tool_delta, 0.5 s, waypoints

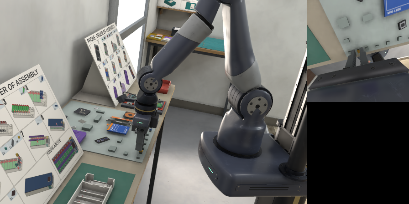R 32 554 955, 0 100 0, 18 0 98, 14. Base. Camera 584, 5 39 92, 99 -14 0

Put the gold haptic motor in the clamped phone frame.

R501501508500500500500 B500500500
